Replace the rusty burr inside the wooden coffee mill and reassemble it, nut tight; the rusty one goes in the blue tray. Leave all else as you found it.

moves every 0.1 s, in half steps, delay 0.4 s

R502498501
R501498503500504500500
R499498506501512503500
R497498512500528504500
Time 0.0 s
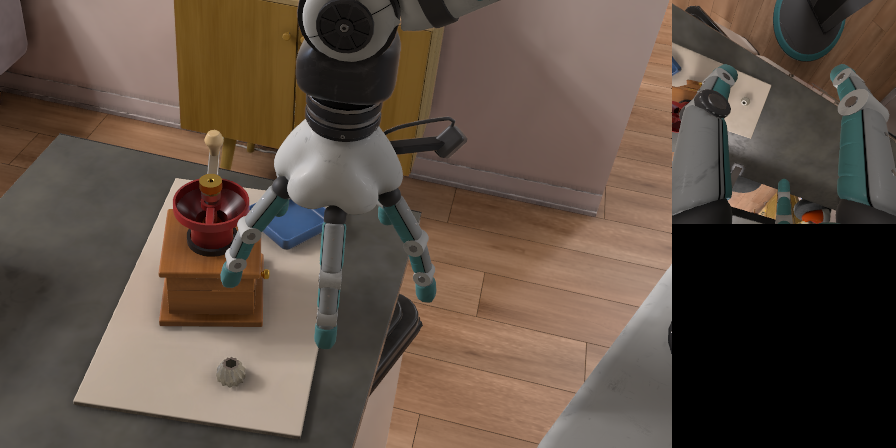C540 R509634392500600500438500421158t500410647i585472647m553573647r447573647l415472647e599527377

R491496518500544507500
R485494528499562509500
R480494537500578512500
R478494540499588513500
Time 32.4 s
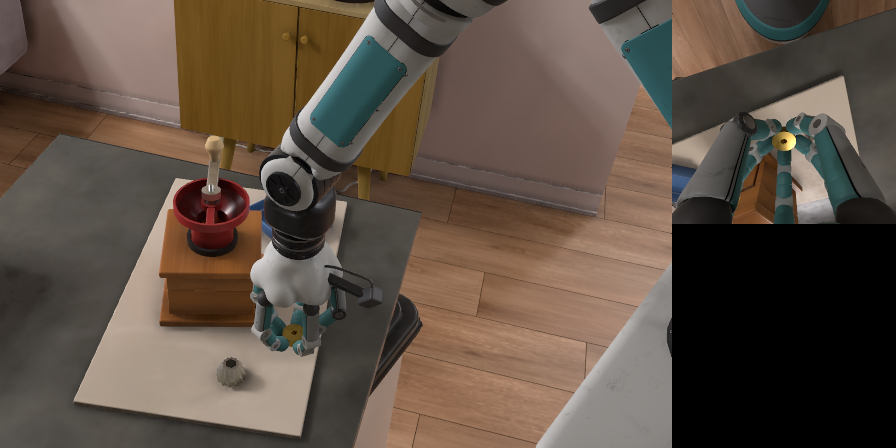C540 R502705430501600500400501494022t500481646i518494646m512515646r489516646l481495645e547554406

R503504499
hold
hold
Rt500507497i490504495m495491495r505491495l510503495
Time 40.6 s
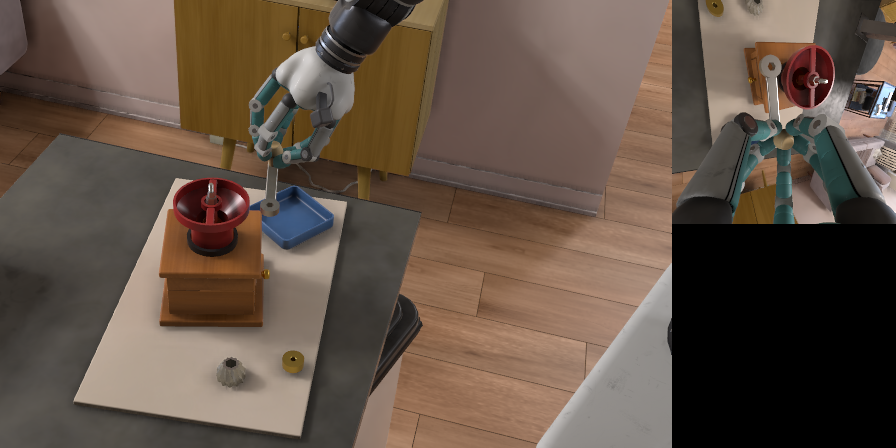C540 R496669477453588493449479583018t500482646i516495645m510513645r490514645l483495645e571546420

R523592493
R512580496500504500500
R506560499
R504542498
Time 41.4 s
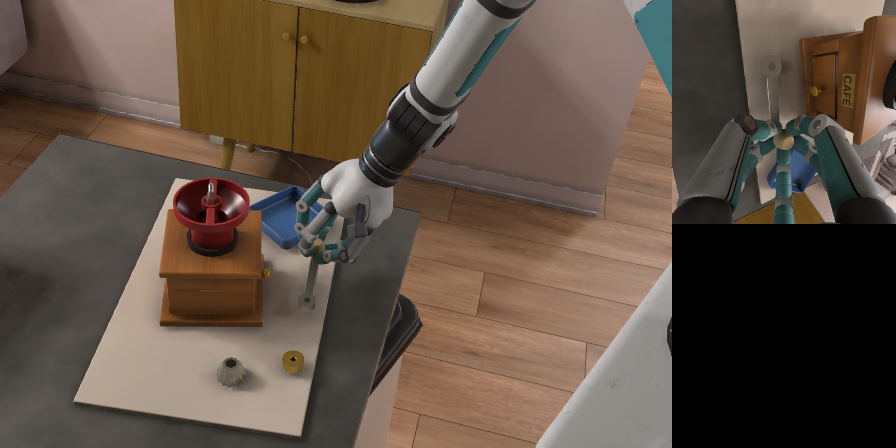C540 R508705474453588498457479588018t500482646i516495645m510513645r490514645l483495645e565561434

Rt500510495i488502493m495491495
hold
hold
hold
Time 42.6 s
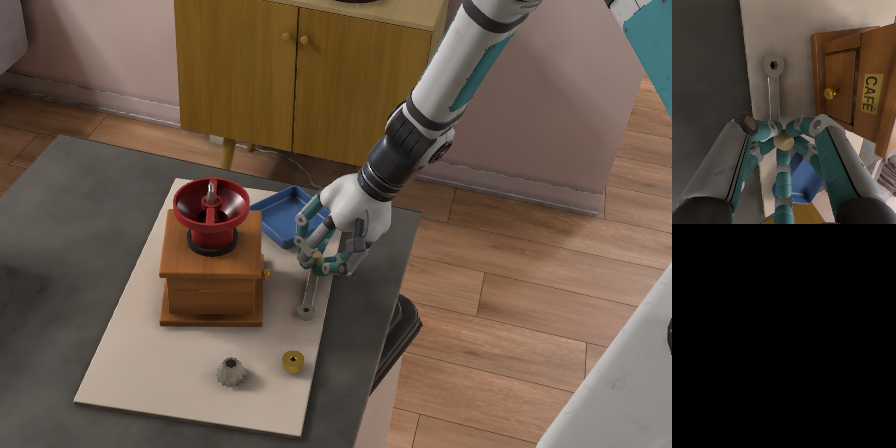C540 R508709474453588498457479588018t500483645i516495645m509514645r489514645l483495645e564563436

Ri501500500m501501500r500501500
Rt500497500i503499500m502502500r499502500l498499500
Rt500492500i508497500m505506500r496507500l493497500
Rt500489500i511496500m507509500r494509500l490496500
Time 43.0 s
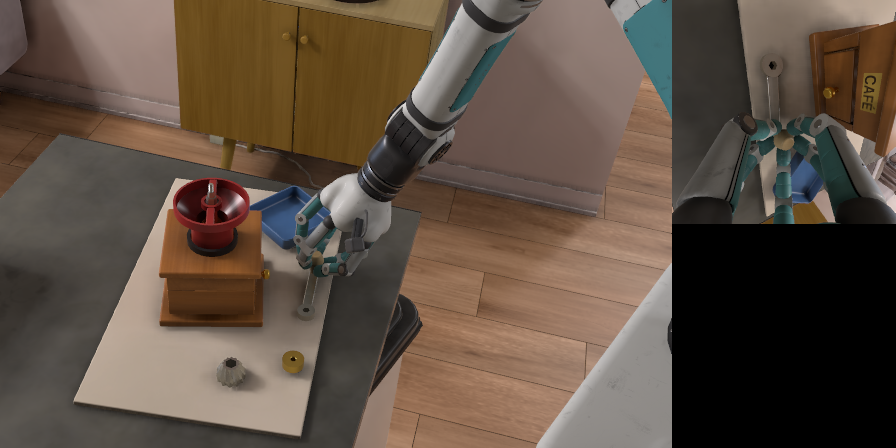C540 R508709474453588498458479589021t500481646i518495645m510515646r488515646l482495646e564563435

Rt500491501i509496501m506508501r495508501l491497501
hold
hold
R503488499t500496500i505498501m503504500r497504500l495499500
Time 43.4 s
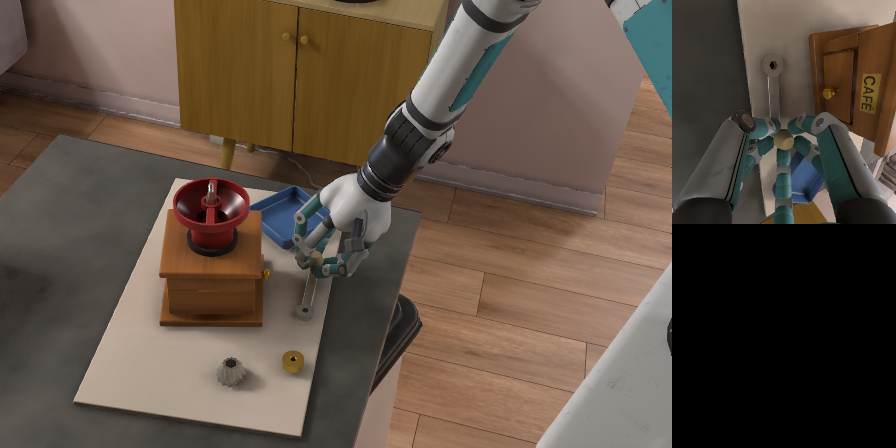C540 R508709474453588498458479589034t500474646i524493645m514520646r485520646l477492646e564563435

R503476499t500492500i507498501m505506500r495506500l492498500
R501454498501500498500t500490500i510497500m507509500r494509500l490497500
R499434497500500496500t500489500i511496500m507510500r493510500l489496500
R493416496499500490500t500489500i512496500m508510500r493510500l489496500
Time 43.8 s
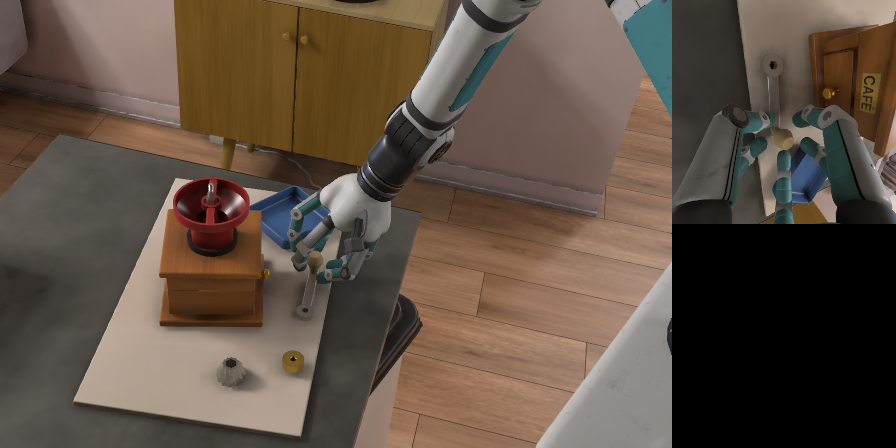C540 R508708474453588498458479589045t500469647i529491646m517525646r482525646l471491647e565562435

R487408494501500484500t500488500i512496500m507510500r493510500l488496500
R476406493501500479500t500488500i512496500m507510500r493510500l488496500
R467412489500500477500t500488500i512496500m507510500r493510500l488496500
R457418485500500474500t500489500i512496500m507510500r493510500l488496500
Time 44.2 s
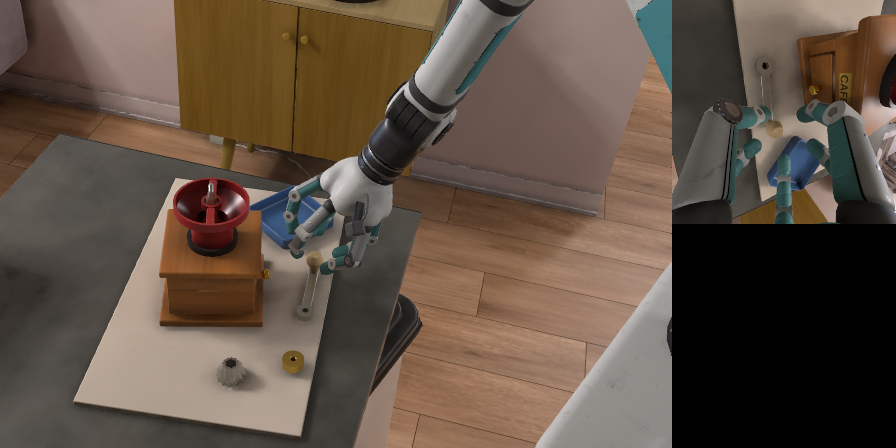C540 R508698473455589499458480589068t500458647i539487646m524534646r475534647l461487647e568554428

R447420484499500471500
R435426479500500469500
R424436474502502471500
R418452473502502473500t500499500
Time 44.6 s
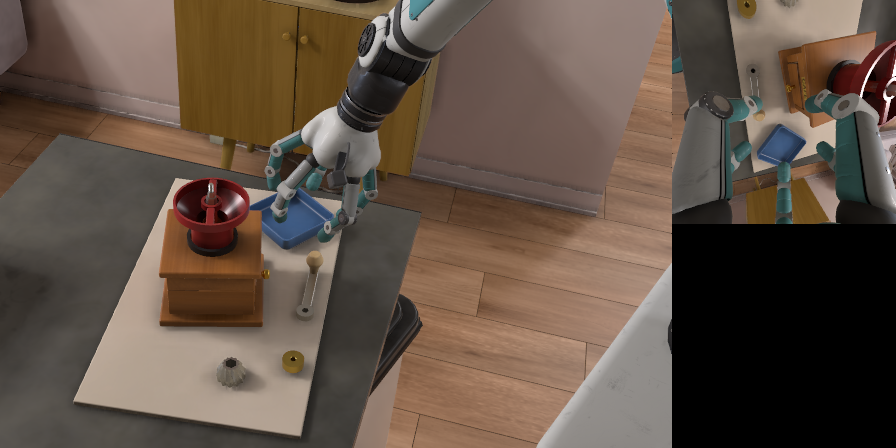C540 R502679471469595499455486588096t500443647i553483647m532545647r467545647l447483647e568546417

R415466474502500478500
R428484477499500486500
R446498481500500493500
R470506488499500497500
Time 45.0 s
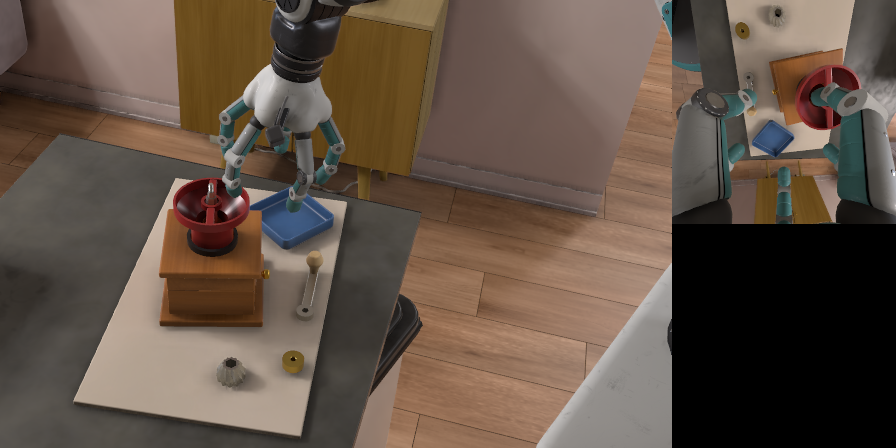C540 R486663466492600500454496589108t500438647i559481647m536550646r464550647l441481647e559548412

R489510495
R500510500
hold
hold
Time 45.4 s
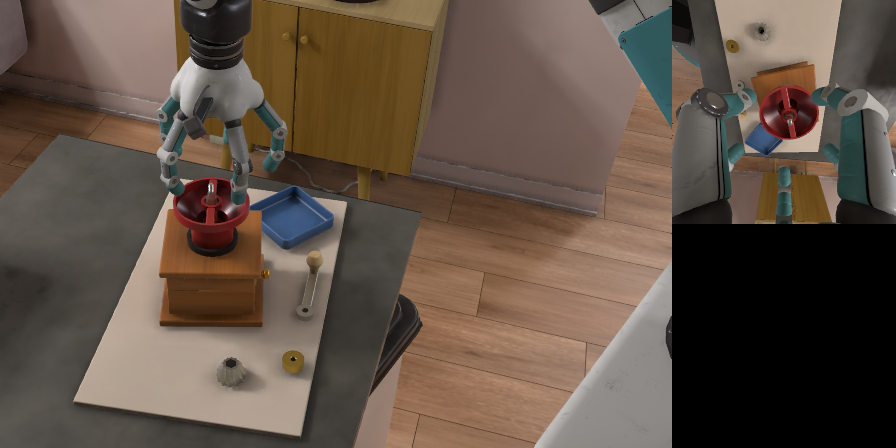C540 R473662462501600500453500588108t500438647i559481647m536550646r464550647l441481647e550555411

hold
hold
hold
hold
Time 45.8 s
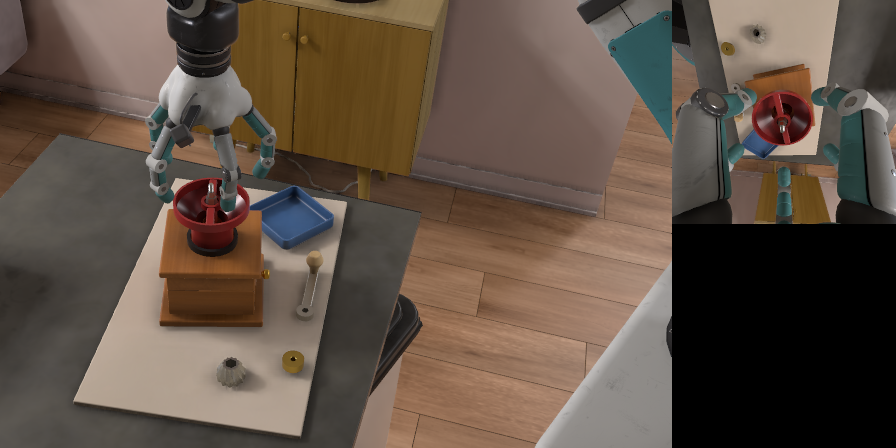C540 R473664462500600500453500588108t500438647i559481647m536550646r464550647l441481647e549555412

R503496502
hold
R504498500
hold
R504498500
R504502500
R504510500
R506526501
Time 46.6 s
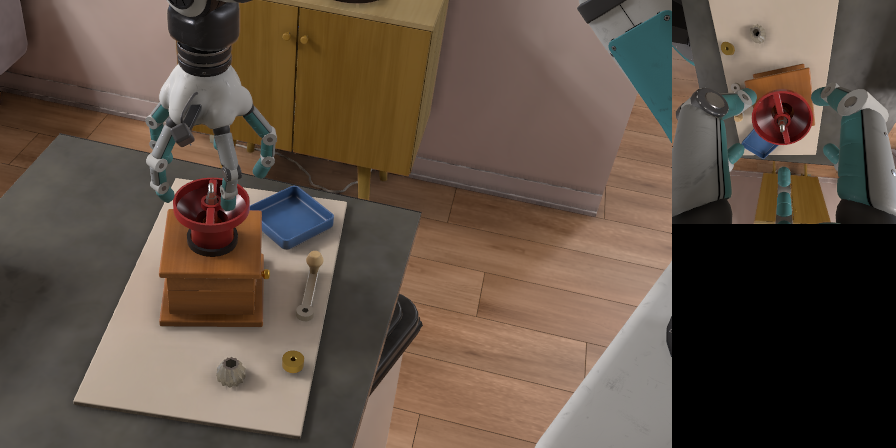C540 R473663462500600500453500588108t500438647i559481647m536550646r464550647l441481647e550555412

R506538501
R506542501
R506536501
R504528500
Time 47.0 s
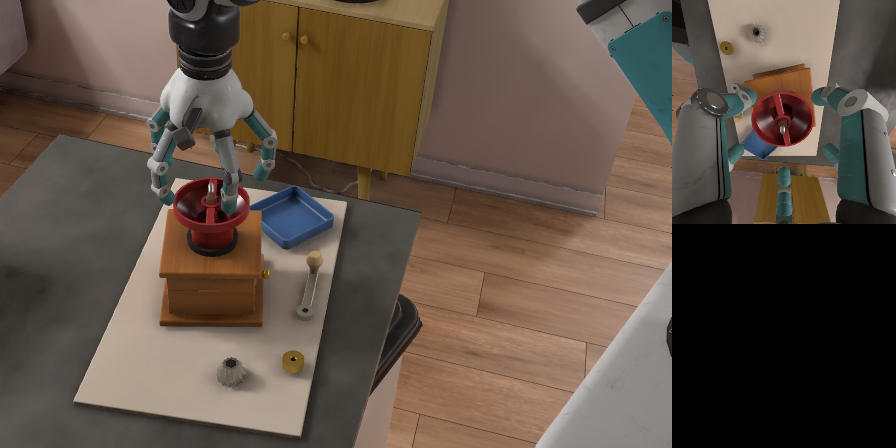C540 R473667462500600500453500588108t500438647i559481647m536551646r464550647l441481647e549556412

R502520501
R503512499
hold
hold
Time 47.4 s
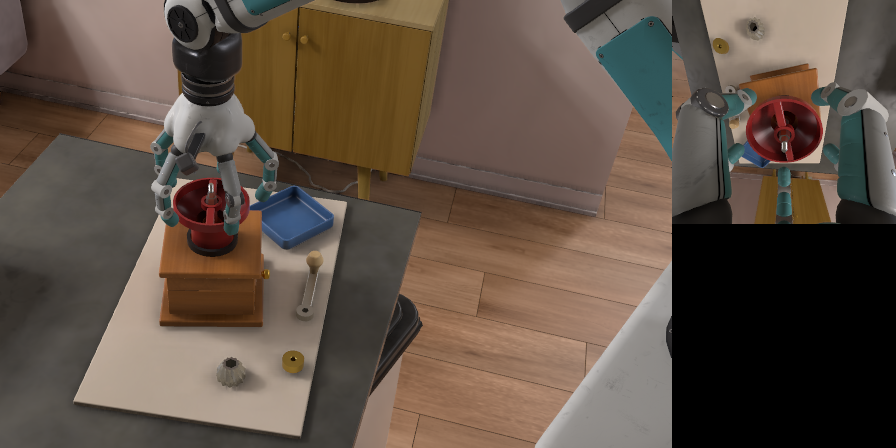C540 R474674462500600500453500588108t500438647i559481647m536551646r464550647l441481647e547559414

Rm500499500r500499500
R503498502500502500500t500504500i496501500m498497500r502497500l504501500
Rt500507500i493502500m496494500r504494500l507502500
Rt500510500i490503500m494491500r506492500l510503500
Rt500502500i496502500m497496500r503496500l504501500
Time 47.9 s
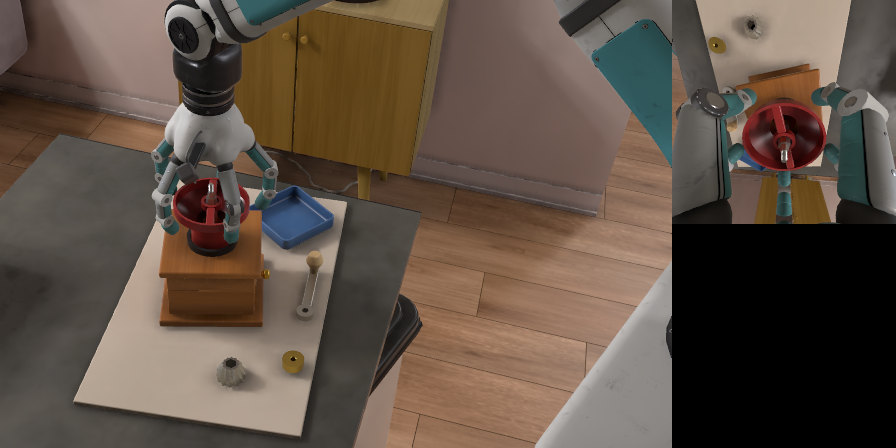C540 R474676462500600500453500588108t500438647i559481647m536550646r464550647l441481647e546560414

Rt500508499i488504499m493490499r507490499l512504499
Rt500514497i480506496m488484496r512484496l519506496
Rt500518496i476508494m485480494r514480494l523508494
R503496499l522507495
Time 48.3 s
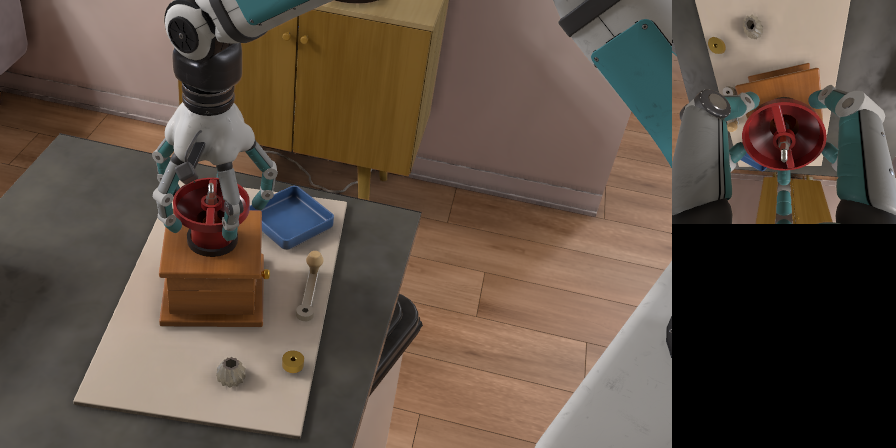C540 R474676462500600500454500589094t500445647i553483647m532544647r468544647l447483647e546560414

R503492499499498502500t500516497
R503488499i477507495
R503480502m487480495r514482495
R504476500
R503480499
R503488499
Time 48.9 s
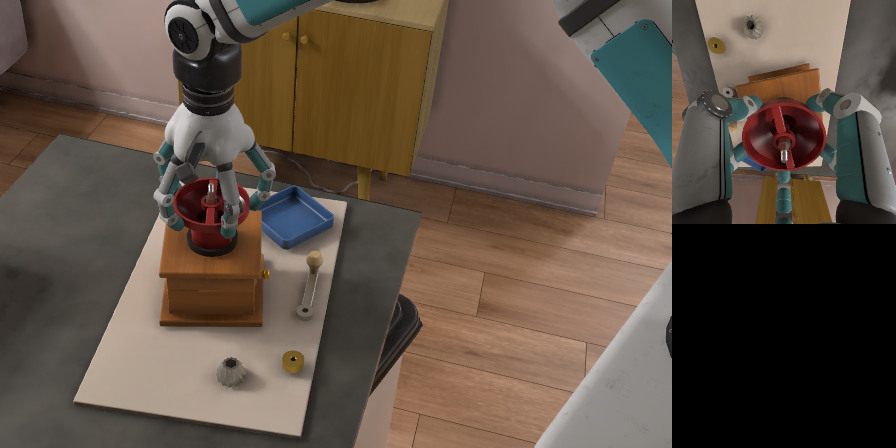C540 R473676462500600500453500588089t500447646i551484646m530543646r469542646l450484646e547560414

hold
hold
R504482500
R504468500
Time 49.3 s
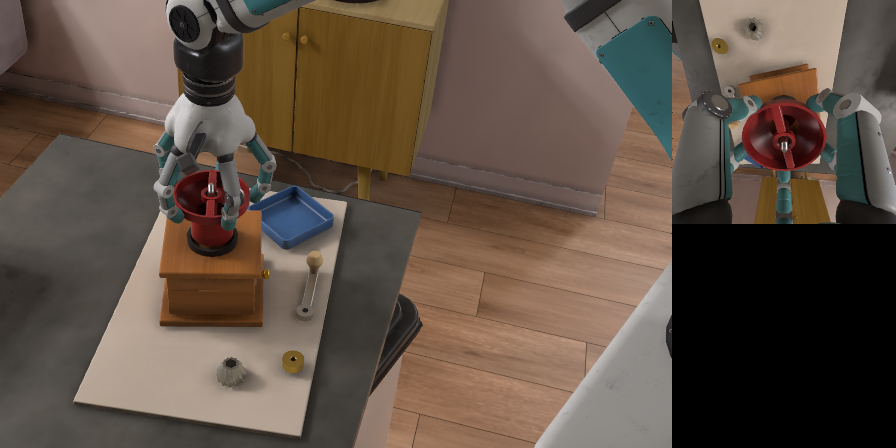C540 R474673462500600500453500588089t500446646i551484646m531543646r469542646l450484646e547558414

R504448500
R503434499
R503424499
R501424498
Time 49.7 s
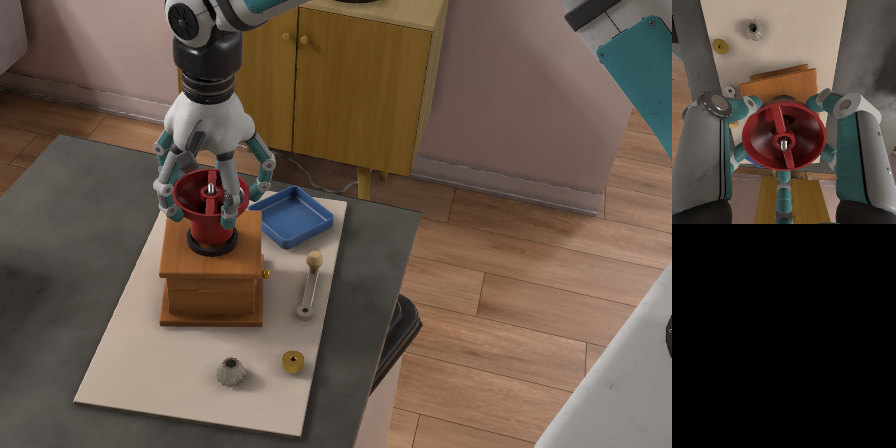C540 R474670462500600500453500588089t500446646i551484646m531543646r469542646l450484646e548557413

R498430492
R490442482
R481466470
R473494455
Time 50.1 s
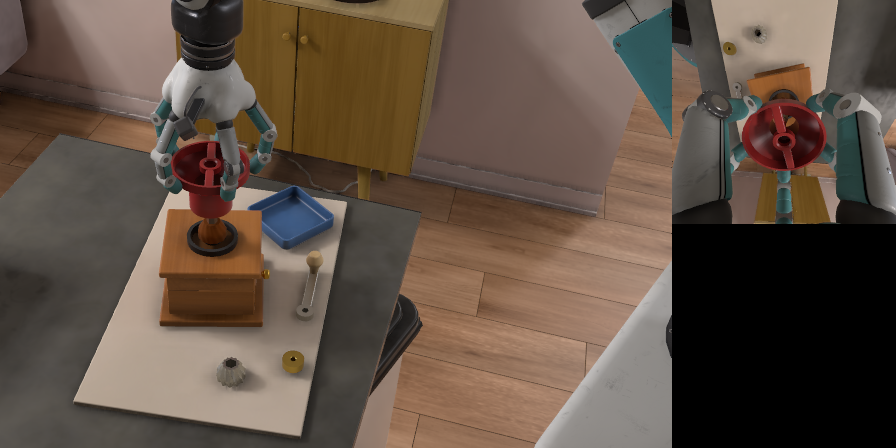C540 R474658462500600500453500588089t500446646i551484646m531543646r469542646l450484646e552552410

R465526443
R458548434
R458566432500500500500
R461574434
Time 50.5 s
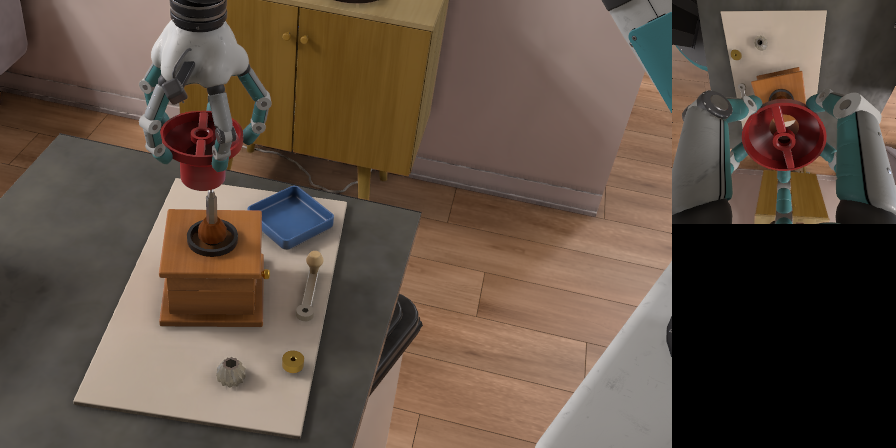C540 R470649457500600500453500588089t500446646i551484646m531543646r469542646l450484646e552551407

R463580437
R464584440
R465586443
R467588447
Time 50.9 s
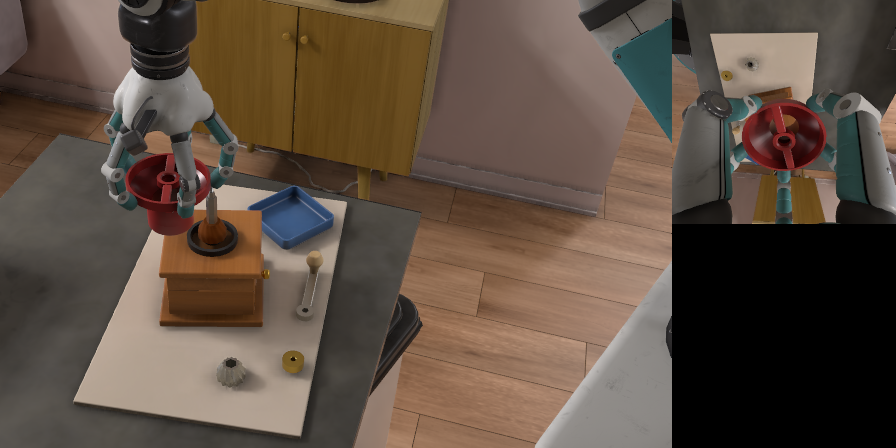C540 R461660443500600500453500589089t500446646i551484646m531543646r469542646l450484646e544556403

R473586455i477506495m487480495r514483495
R480582464
R489564477
R495546490
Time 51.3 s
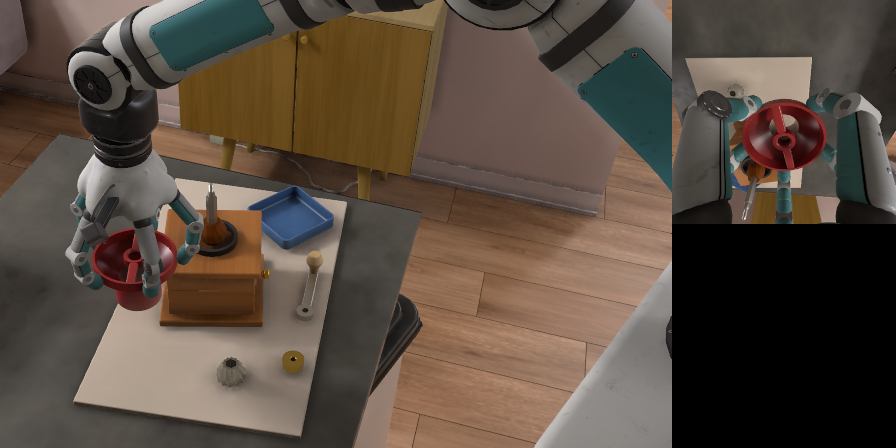C540 R452680431500600500453500589089t500446646i551484646m531543646r469542646l450484646e534566400

R501528498
R503518499
R503506499
hold
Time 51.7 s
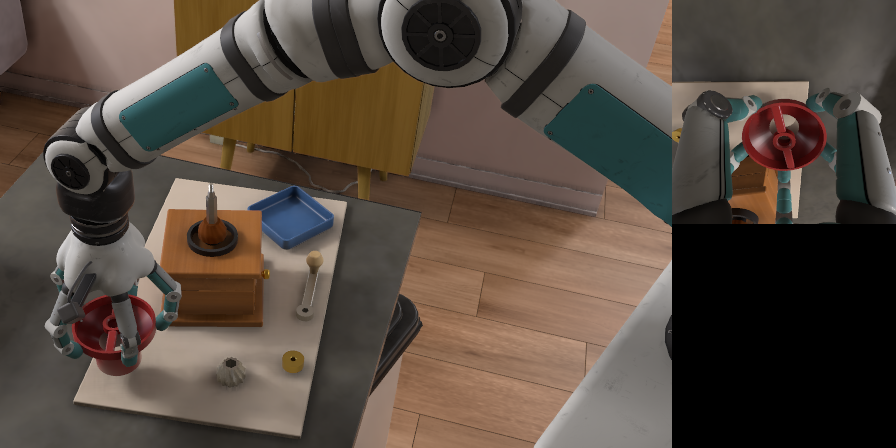C540 R448696424500600500453500589089t500446646i551483646m531542646r470542646l450484646e528576399

hold
hold
R504500500500502500500t500508499i488503498m493490498r507491498l511503498
Rt500501500i499500500m500500501r500500501l500500501
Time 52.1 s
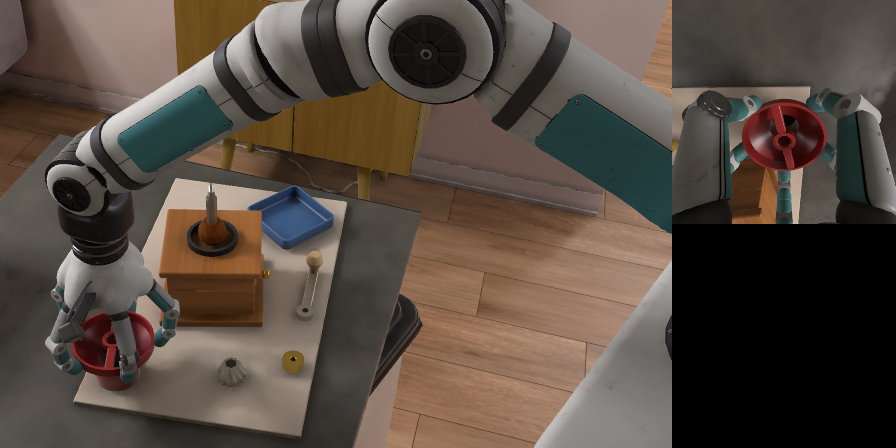C540 R448700424500600500453500588089t500446646i551483646m531542646r470542646l450484646e527577399

R504500500500502500500t500499500i501500500m500501500r500501500l499500500
Rr499501500
R503498502t500499500m500500499l499500500
Rt500499500i501500500m500501500r499501500
R503496499t500495500i504498500m503504500r497504500l495498500
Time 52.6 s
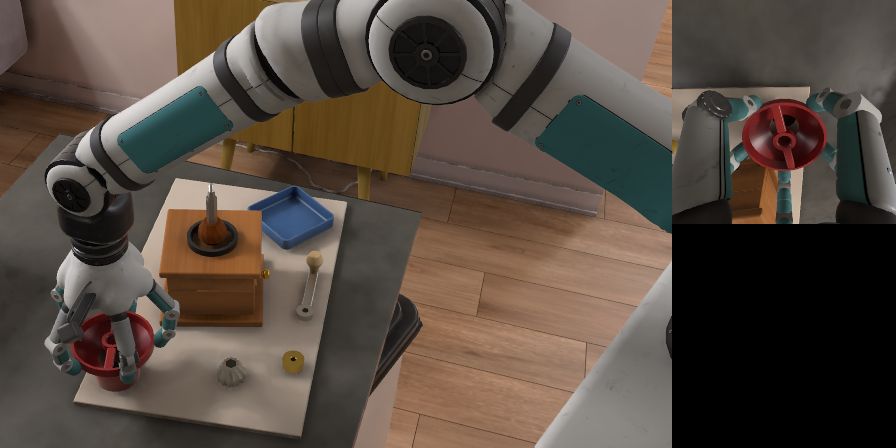C540 R448700424500600500454500589092t500445646i552483646m532543647r469543647l449484647e527577399

R503496499t500492500i508497500m505507500r495507500l492497500
Rt500494500i507498500m504506500
Ri503499500m503503500r497504500
R503496499t500503500i497501500m498498500r501497500l503501500
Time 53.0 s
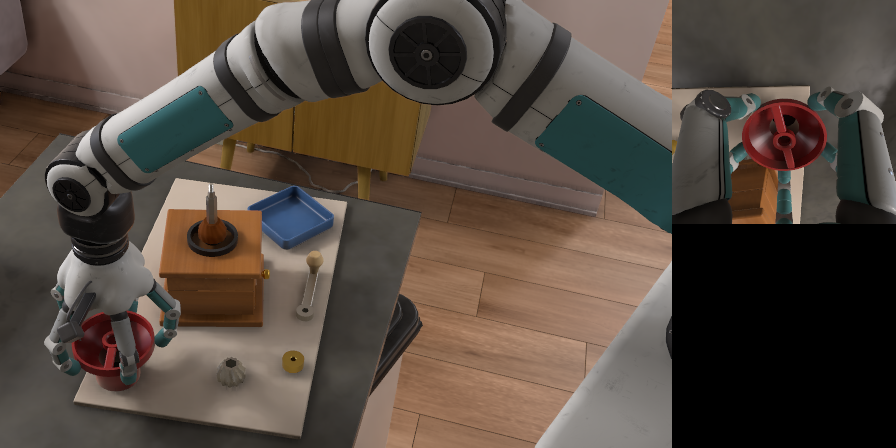C540 R448700424500600500455500589094t500444646i554483646m532545646r468544646l448483647e527577400

R503484499t500507500i493502500m496494500r504494500l507502500
R504470500t500510500i490503500m494491500r506491500l510503500
R506446506t500511500i489504500m493490500r507490500l511504500
R512426515500498500500t500511500i489504500m493490500r507490500l511504500
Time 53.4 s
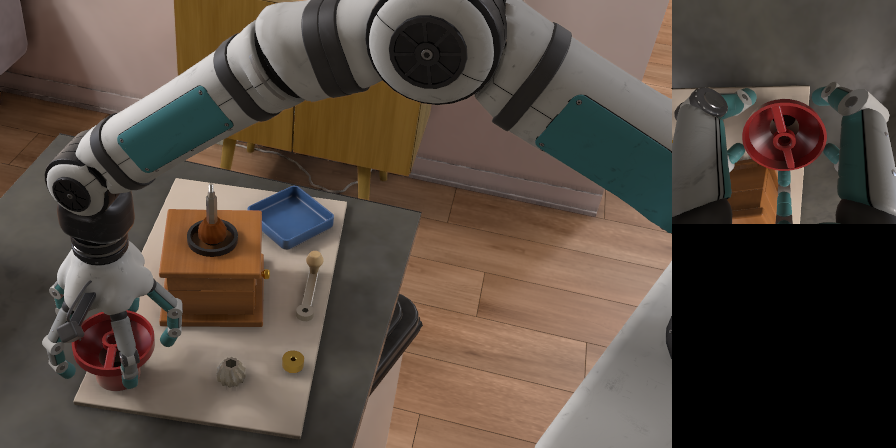C540 R448700424500600500455500589108t500437646i560481646m537550646r464550646l441481647e527577399

R523414531500494500500t500511500i489504500m493491500r507490500l511504500
R536412548500490500500t500512500i489504500m493491500r507490500l512504500
R547418564500486500500t500512500i489503500m493491500r507490500l512504500
R553426575500486500500t500512500i489503500m493490500r507490500l512504500
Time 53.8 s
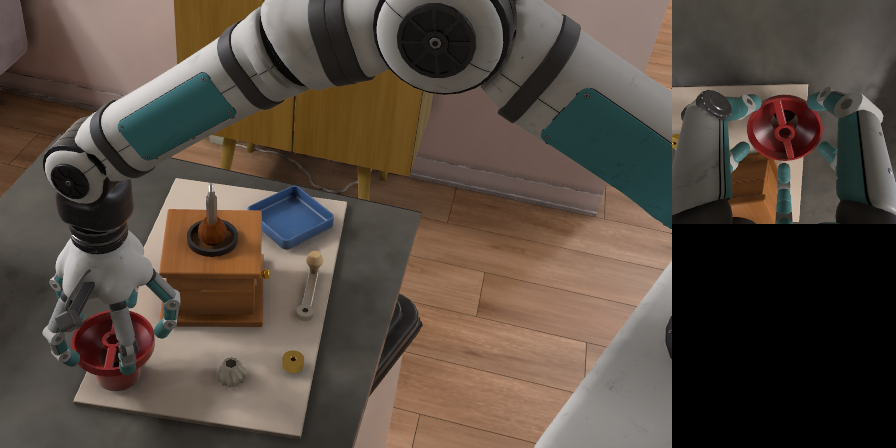C540 R448692424500600500455500589086t500448646i550484646m530541646r470541647l451484647e531571399

R557436580500486500500t500510500i489503500m494491500r503496500l505501500
R557442582500486500500t500505500i495502500m497496500r503496500l505501500
R559450583501486498500t500503500i495502500m498497500r502497500l504501500
R558458581501488498500t500503499i495502498m497496498r504494498l507502498
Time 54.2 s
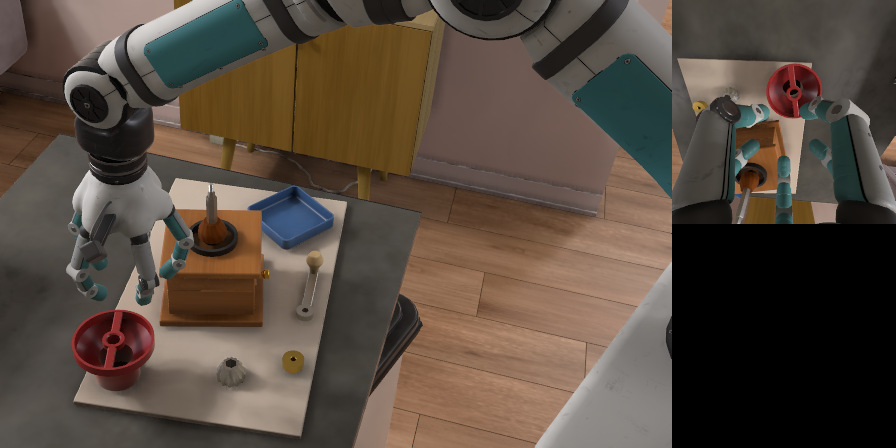C540 R456675436499600500447499585059t500463646i537488647m522531647r478530647l464489647e540560403

R548472567t500501500i499500500m499499500r501499500l501501500
R537484551500496500500t500503499i496501498m497497498r503497498l504502498
R521498527t500499501i500500501m500501501r499501501l499500501
R510506511i500500501
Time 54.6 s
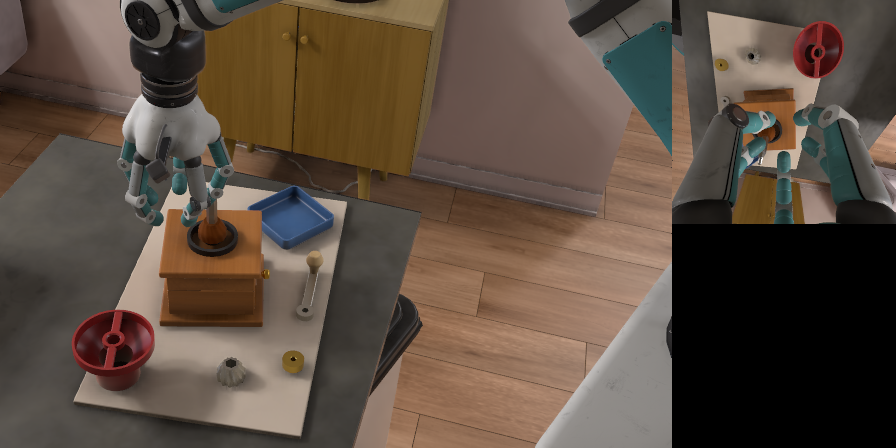C540 R469662455499600500438499579043t500471646i529491646m518524646r482524647l472491647e548554409

R503508502m501501501
hold
hold
hold
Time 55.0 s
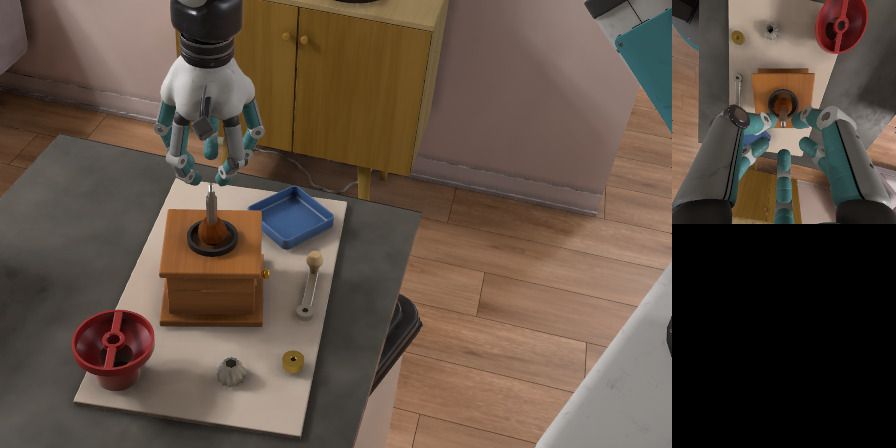C540 R474661462499600500437500577040t500472646i527491646m516523646r484523646l473492646e551554411

R504510500
R504524500
R503542499
R503554499
R503560499500502500500
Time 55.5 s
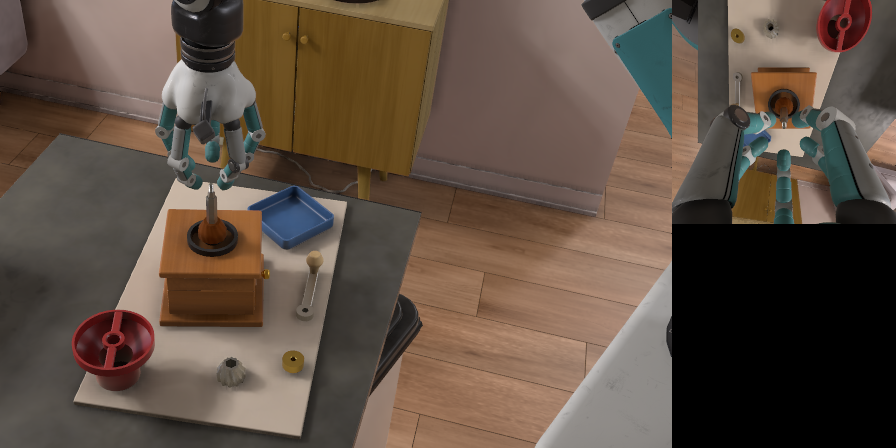C540 R474663462499600500437499578042t500471647i528491647m517524646r483523647l472491647e550555412

R503560499
R503554499500500500500
R503546499
R504536500
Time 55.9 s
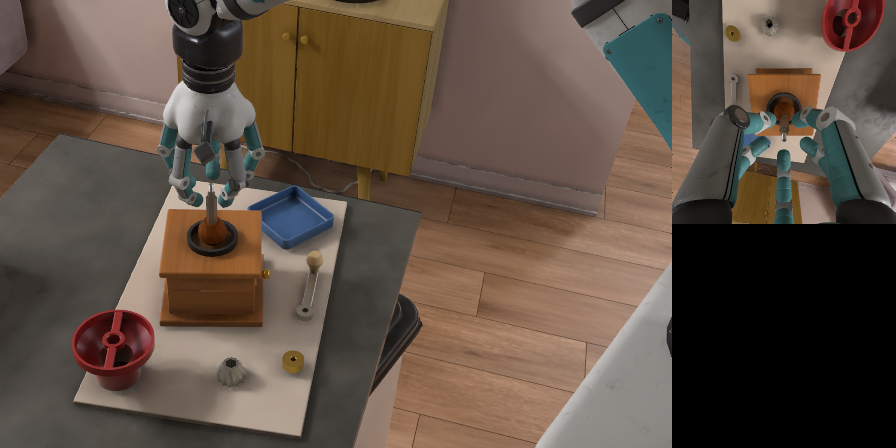C540 R474674462500600500437500578042t500471647i528491647m517524646r483523647l472491647e547559414

R504524500
R504512500
hold
hold
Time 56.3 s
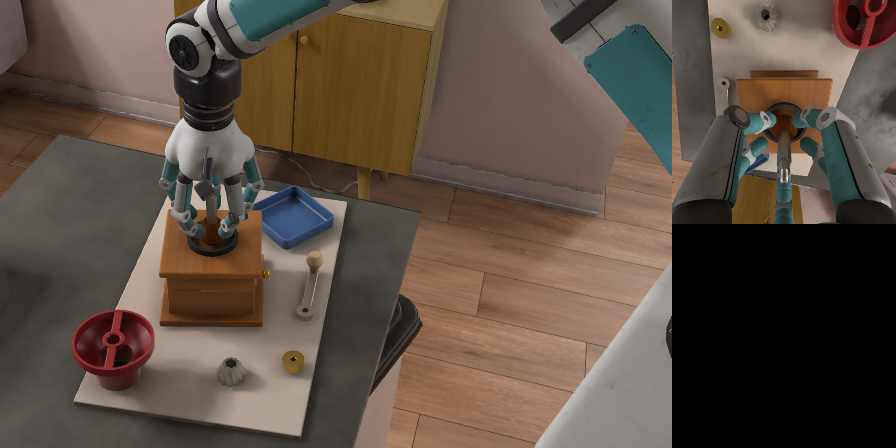C540 R474684462500600500437500578042t500471647i528491647m517524646r483523647l472491647e544564416

Rt500504500i496501500m498497500r502497500l504501500
Rt500506500i495502500m497496500r503496500l505501500
Ri495502500l505502500
Rt500506500m497496500r504496500l506502500
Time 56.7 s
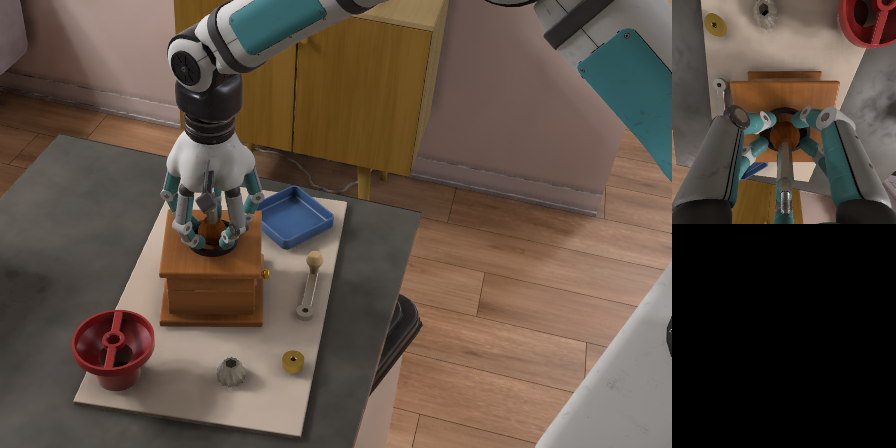C540 R474686462500600500437500578042t500471647i528491647m517524646r483523647l472491647e543565416

Rt500501500i499500500m497496500r503496500l505502500
Rt500504498i494502497m498497498r502497498l504501498
Rt500508496i488504494m495492495r505492495l509503495
Rt500509495i486504493m494491494r506492494l510503494
Ri487504494
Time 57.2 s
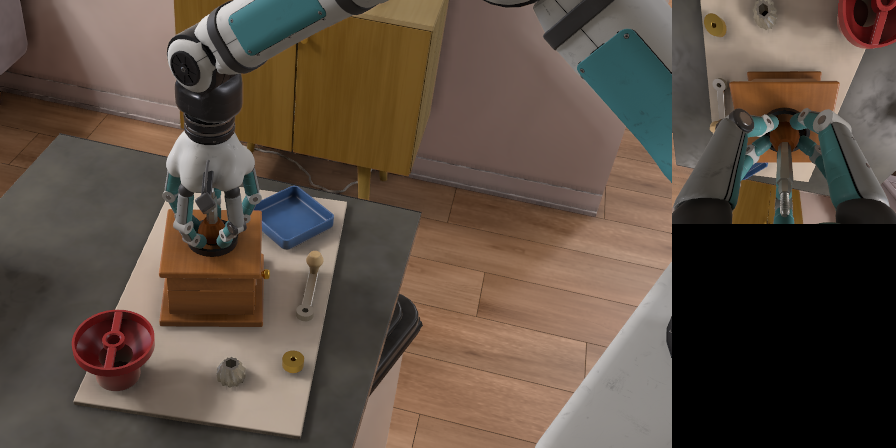C540 R474686462500600500437500578032t500476648i525492648m514520647r486519647l478493648e543565416

Rt500508496
Ri488503495
hold
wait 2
R503494499
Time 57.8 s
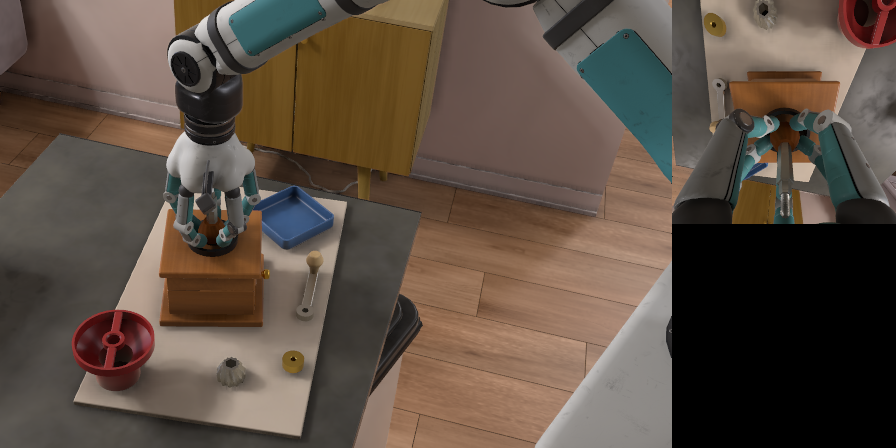C540 R474686462500600500437500578030t500477646i524493647m514519646r487518646l479493646e543565416

R503490499
R502486501i487503494m494490495
R502478501t500510496i485503493m493489494r507491495l511503494
R503476499t500511495i484504492m493488493r508490494l513504493
Ri483504492m492487493r508489494l514504493
R503486499
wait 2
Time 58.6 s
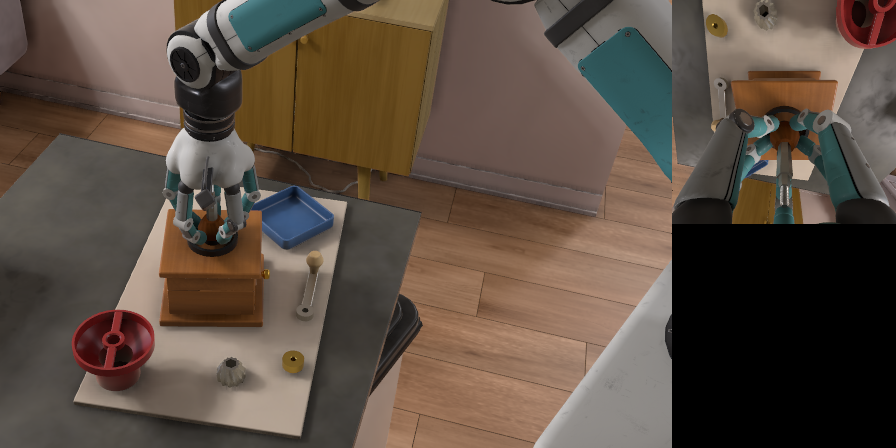C540 R474684462500600500437500578030t500477647i523493647m513519646r487518646l479493646e544563416

hold
R504482500t500513494i481505490m491485491r510488492l516505491
R504470500t500517491i476506486m488481487r513484488l521506487
R502452501i475506486m488480487r514483488l522507487
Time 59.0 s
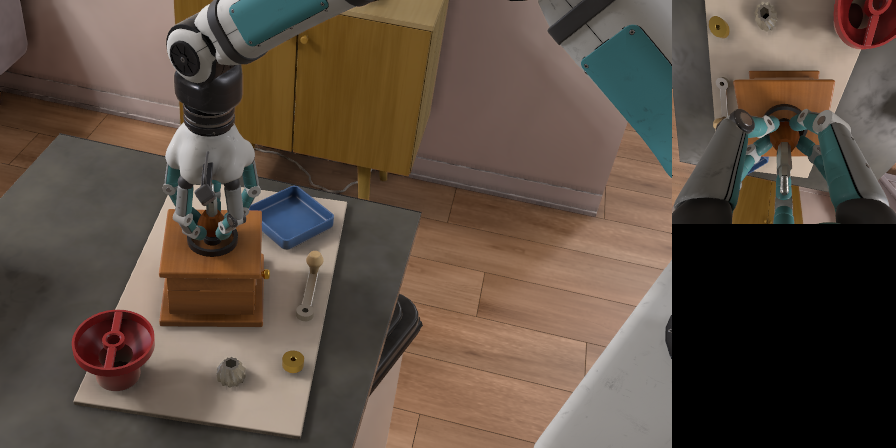C540 R474683462500600500437500578030t500477647i523493647m513519646r486518646l479493646e544563415

R502442501
R503434499r513483488
R503432499
R503428502
R506428506
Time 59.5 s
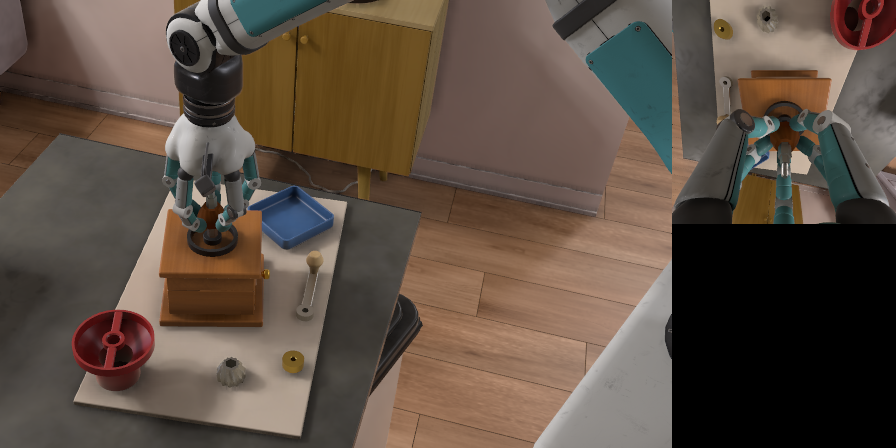C540 R474676462500600500437500578029t500477647i523493647m513519646r487518646l480493646e547559414

R513440513498498499500
R519468523498496499500
R526492537500496500500
R534510547500496500500
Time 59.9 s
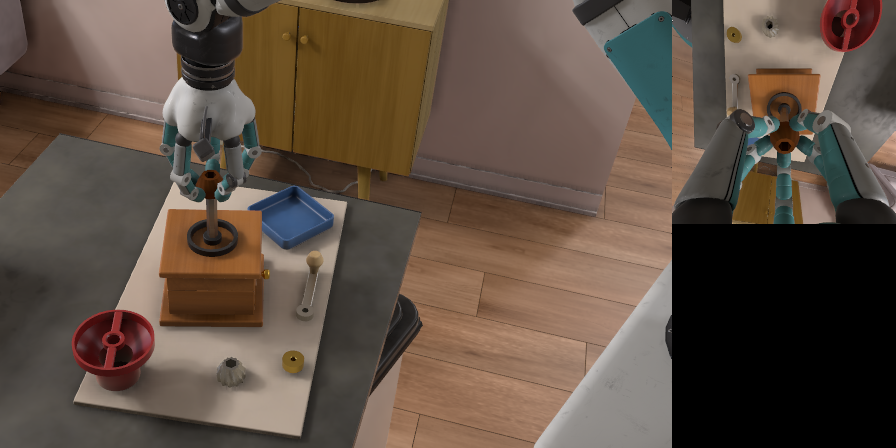C540 R473663463500600500437499578029t500477646i523493647m514518646r487517646l480493646e551554411

R542532558500494500500
R545552565500490500500
R546566566500488500500
R546572563500488500500m488480487l521505488
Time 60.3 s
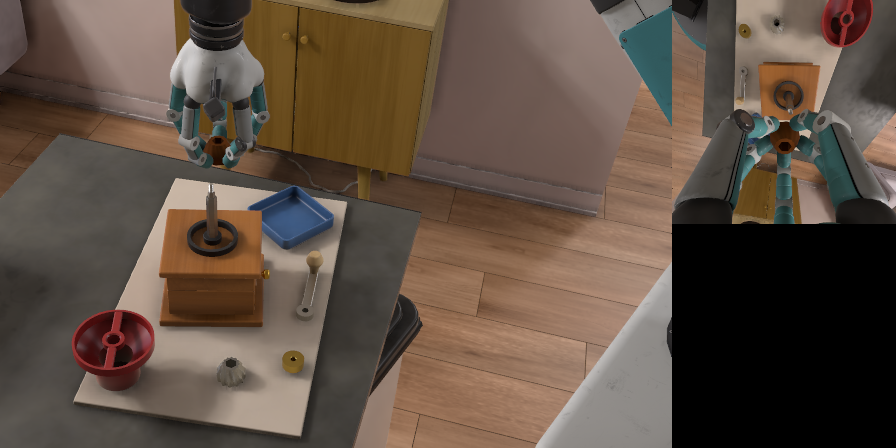C540 R477658468500600500435500576029t500477646i523493647m514518646r487517646l480493646e553554414

R545576561500488500500t501517491
R542580558502488501500i474505486r513484489
R538582556502490501500
R539582552502492501500
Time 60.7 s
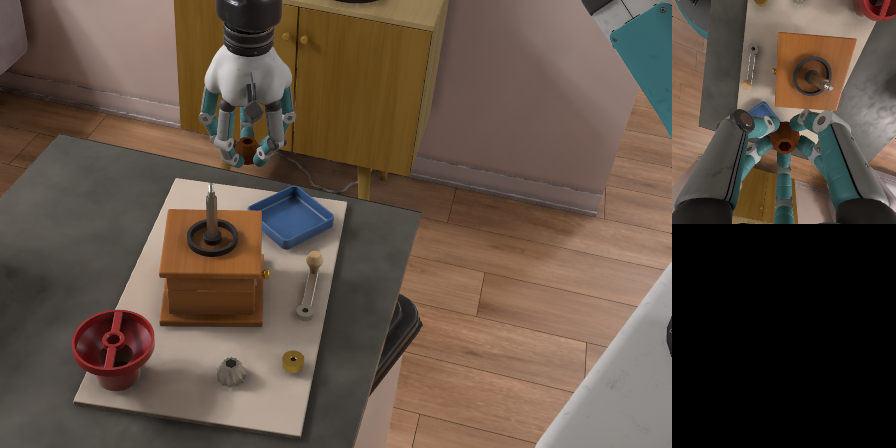C540 R486670482500600499430501571029t500477646i523493647m514518646r487517646l480493646e553560423

R532576543502494501500
R526568535501494498500
R516550519
R507532507
